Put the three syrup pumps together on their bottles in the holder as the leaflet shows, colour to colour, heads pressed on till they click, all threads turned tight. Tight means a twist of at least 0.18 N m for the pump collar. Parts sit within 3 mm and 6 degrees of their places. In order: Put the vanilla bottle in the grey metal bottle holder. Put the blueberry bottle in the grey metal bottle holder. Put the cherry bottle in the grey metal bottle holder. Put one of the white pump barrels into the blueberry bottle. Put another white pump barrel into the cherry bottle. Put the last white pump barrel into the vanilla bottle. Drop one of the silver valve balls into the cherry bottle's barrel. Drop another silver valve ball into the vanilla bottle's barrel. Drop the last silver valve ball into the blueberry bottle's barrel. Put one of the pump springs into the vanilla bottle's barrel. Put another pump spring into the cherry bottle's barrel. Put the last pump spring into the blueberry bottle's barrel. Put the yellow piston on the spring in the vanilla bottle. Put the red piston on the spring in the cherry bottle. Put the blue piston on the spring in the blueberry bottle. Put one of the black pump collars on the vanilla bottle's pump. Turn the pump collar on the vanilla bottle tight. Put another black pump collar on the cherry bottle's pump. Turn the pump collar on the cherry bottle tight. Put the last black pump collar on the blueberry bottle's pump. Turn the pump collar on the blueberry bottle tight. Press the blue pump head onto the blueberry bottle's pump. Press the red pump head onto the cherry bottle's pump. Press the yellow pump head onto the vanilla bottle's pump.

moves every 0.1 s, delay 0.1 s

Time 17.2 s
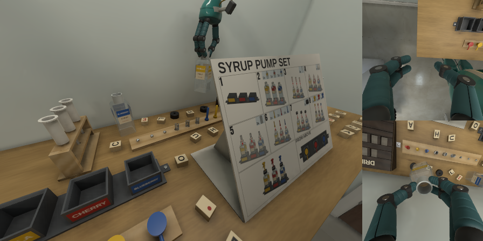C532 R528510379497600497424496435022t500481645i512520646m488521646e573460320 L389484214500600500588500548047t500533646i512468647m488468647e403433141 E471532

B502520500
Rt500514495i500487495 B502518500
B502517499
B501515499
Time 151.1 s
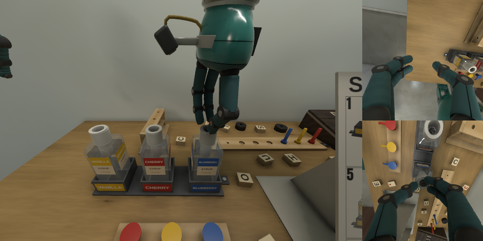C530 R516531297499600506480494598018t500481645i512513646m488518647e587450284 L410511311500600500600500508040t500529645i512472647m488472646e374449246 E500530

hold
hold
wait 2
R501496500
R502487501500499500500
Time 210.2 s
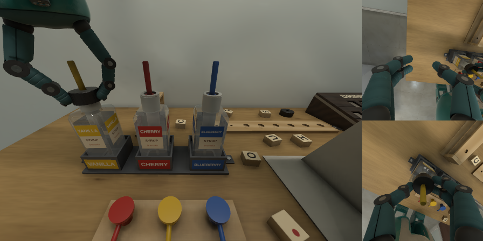C530 R463519299503600502585497553032t500475645i512526646m488524646e531436289 L410494312500600501600500508040t500529645i512472647m488472646e372444248 E500530

R500501500500515501500
hold
hold
Rt500517494i500486496m500487496
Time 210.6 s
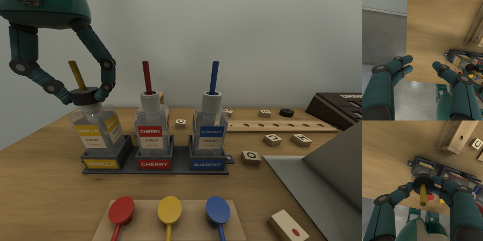C530 R463519299503600501594497535034t500475645i512527647m488524646e531435288 L410494312500600501600500508040t500529645i512472647m488472646e372444249 E500530

Rt500506498i500495499m500496499
Rt500499500i500501500m500501500
Rt500498500i500502500m500502500
Rt500497500i500503500m500503500
R500501500500500500500t500496500i500504500m500504500
Rt500492500i500508500m500508500
Ri500505500
Ri500503500
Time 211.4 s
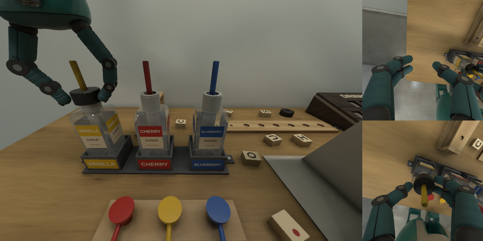C530 R463520299503600501594497535044t500470645i512532647m488529646e531435288 L410494312500600501600500508040t500529645i512472647m488472646e372444248 E500530

Rm500502500
R500499501500498500500
R500499500500490500500
R500500500500479500500e501503502
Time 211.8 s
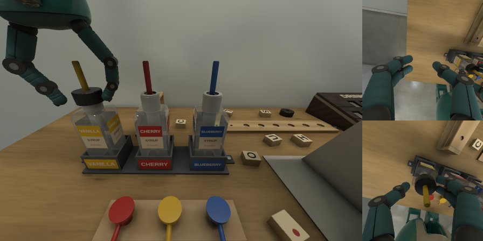C530 R463520299503600501593497536052t500465645i512534647m488534646e531435288 L410494312500600501600500508040t500529645i512472647m488472646e372444248 E500530

R500500500500466500500
R500500500500457500500e504506504
R501500500500452500500
R501500500500450500500
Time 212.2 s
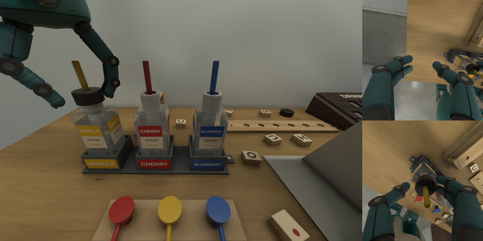C530 R463519299502600502566497575052t500465645i512534647m488534646e532437290 L410494312500600501600500508040t500529645i512472647m488472646e372444248 E500530

R500500500500450500500e507508505
R500500500501449500500
R500500500501449500500
R501500500500450500500e506509505
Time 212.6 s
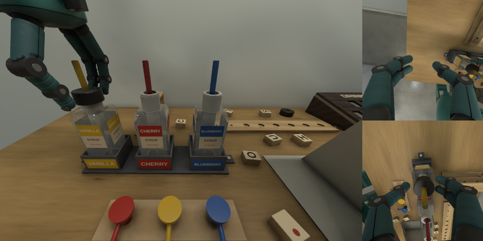C530 R463519299500600503495497600052t500465645i512534647m488534646e535441292 L410494312500600501600500508040t500529645i512472647m488472646e372444248 E500530

R501500500500450500500
R500500500500449500500e505509504
R500500501500449500500
R500500501500450500500e503509503
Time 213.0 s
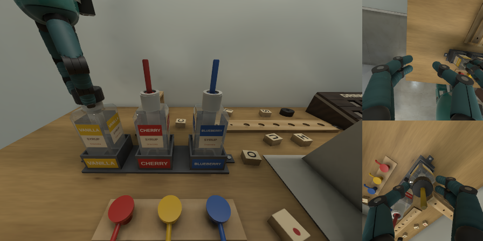C530 R463519299498600502427497568052t500465645i512534647m488534646e537445294 L410493312500600501600500508040t500529645i512472647m488472646e372444249 E500530

R500500500500449500500
R500500500501449500500e501507502
R500501500500449500500
R500500501500450500500e500506501
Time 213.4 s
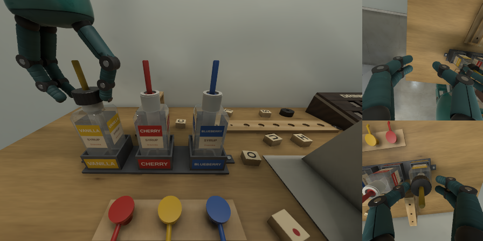C530 R463519300497600500400497498052t500465645i512534647m488534646e539449295 L410494312500600501600500508040t500529645i512472647m488472646e372444249 E500530

R499500501501450500500
R499500500501449500500
R500501500500450500500
R500499501500453500500e498504500
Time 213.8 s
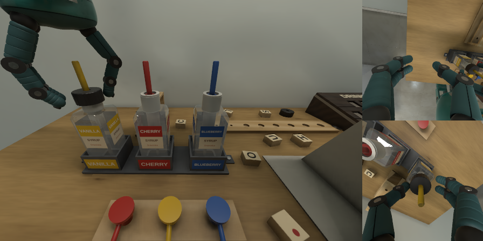C530 R463520300498600498430497429052t500465645i512534647m488534646e538453296 L410494312500600501600500508040t500529645i512472647m488472646e372444249 E500530

R500500500500462500500
R499500499500473500500
R500501500500485500500
hold
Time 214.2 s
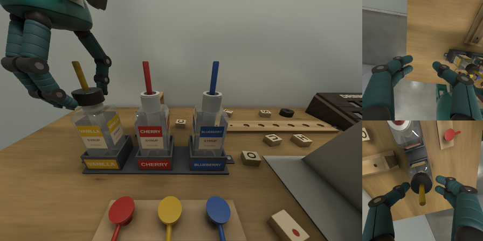C530 R463520300500600497480497402052t500465645i512534647m488534646e537455296 L410494312500600501600500508040t500529645i512472647m488472646e372444248 E500530

R500500500
hold
R500500500t500504500i500496500m500496500
R501499502t500505500i500495500m500495500
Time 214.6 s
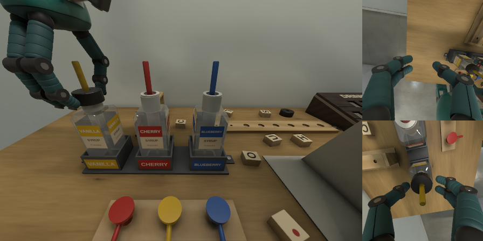C530 R463520300500600497484497401052t500465645i512534647m488534646e537455296 L410494312500600501600500508040t500529645i512472647m488472646e372444248 E500530

R503499503501500500500i500495500
R502499502t500505500i500495500m500495500
Rt500505500i500495500m500495500
Rt500505500i500495500m500495500
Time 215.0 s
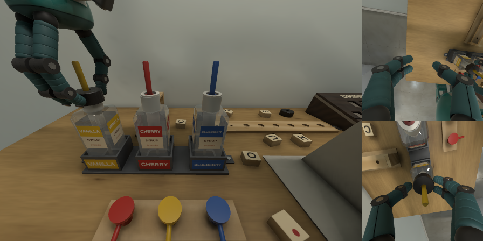C530 R464519301500600498484498401041t500471645i512529647m488528646e538455296 L410494312500600501600500508040t500529645i512472647m488472646e372444248 E500530

R500500500500502500500t500505500i500495500m500495500
R500500500500511500500t500499500i500500499m500495500
R500500500500521500500t500504499i500496499m500497499e502495500
R501501500500534500500t500513496i500490497m500492497
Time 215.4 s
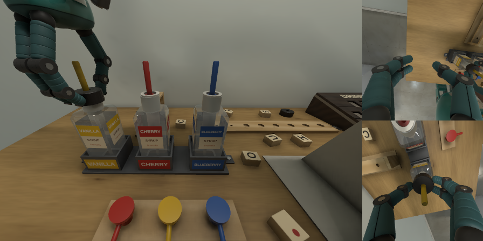C530 R464519301499600498473498404037t500472646i512527647m488525647e538455296 L410494312500600501600500508040t500529645i512472647m488472646e372444248 E500530

R501500500499545500500t500521493i500484496m500487496
R500500500499550500500t500523491i500483495m500485495e502493499
R500500500500551500500t500522492m500485495
R500500499500551500500i500482495
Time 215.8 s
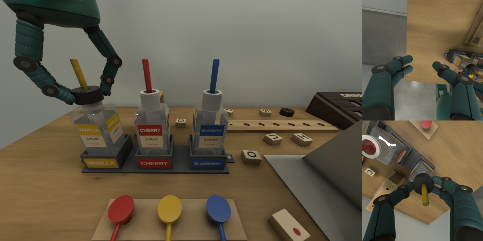C530 R464519301498600499419498442033t500475645i512526646m488524646e539452296 L410493312500600501600500508040t500529645i512472647m488472646e372444249 E500530

R500500499499552500500e501492498
R500500500499552500500
R500500500500552500500
R500501499500551500500e498492498
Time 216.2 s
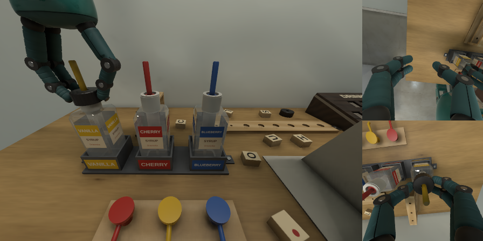C530 R464520301498600500401498516033t500475645i512526646m488524646e539449295 L410494312500600501600500508040t500529645i512472647m488472646e372444248 E500530

R499500499500548501500
R500500500500539500500
R500500500500528500500e498492497
R499500500500516500500
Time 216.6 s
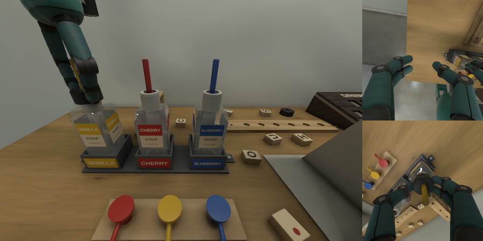C530 R464519300499600502431498572033t500475645i512526646m488524646e538445295 L410493312500600501600500508040t500529645i512472647m488472646e372444249 E500530

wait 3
Rt500511497i500492498m500492498
Rt500501500i500499500m500499500
Rt500499500i500501500m500501500
Rt500498500i500503500m500503500
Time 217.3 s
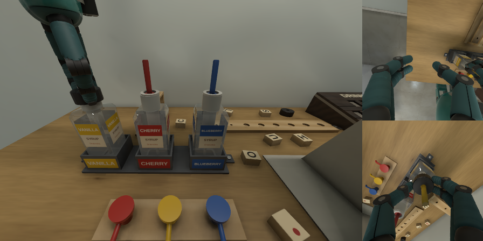C530 R464519300499600502437498578035t500473645i512526647m488525646e537444294 L410494312500600501600500508040t500529645i512472647m488472646e372444249 E500530

Rt500497500i500504500m500504500
Rt500493500i500508500m500508500
Rt500492500
Rt500494500
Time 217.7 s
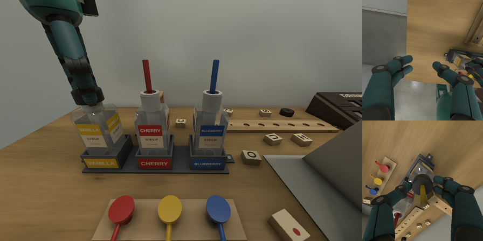C530 R464519300499600502438498578045t500468645i512531647m488531646e537444294 L410494312500600501600500508040t500529645i512472647m488472646e372444249 E500530

hold
hold
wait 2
R500496500
R500488500
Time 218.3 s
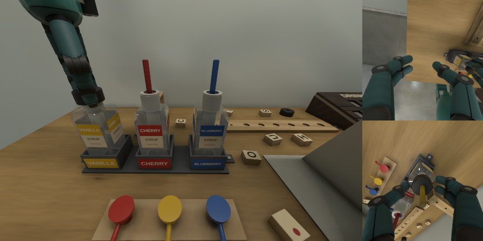C530 R464519300499600502438498578053t500464645i512534647m488534646e537444294 L410494312500600501600500508040t500529645i512472647m488472646e372444249 E500530

R500476500
R500465500
R501463500
R501470500
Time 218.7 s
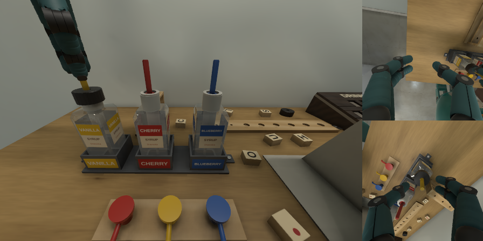C530 R464507300499600502438497578053t500464645i512534647m488534646e538440293 L410494312500600501600500508040t500529645i512472647m488472646e372444249 E500530

R500480500
R499490500e500492496
hold
hold
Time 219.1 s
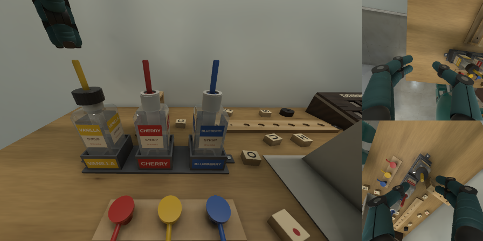C530 R464500300499600502438497578053t500464645i512534647m488534646e539435291 L410494312500600501600500508040t500529645i512472647m488472646e372444249 E500530

hold
hold
hold
Re500492496
Re498484492
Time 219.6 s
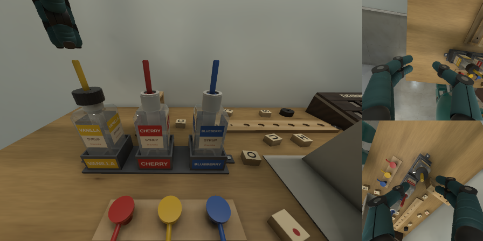C530 R464500300499600502438498578053t500464645i512534647m488534646e539435291 L410494312500600501600500508040t500529645i512472647m488472646e372444249 E500530

Re497480489
Re498486492
hold
hold
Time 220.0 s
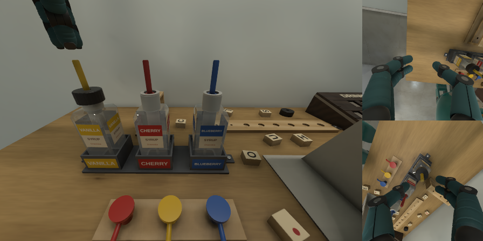C530 R464500300499600502438497578053t500464645i512534647m488534646e537428287 L410494312500600501600500508040t500529645i512472647m488472646e372444249 E500530

hold
R500500500
hold
R503500501500499500500
R510500504500497500500
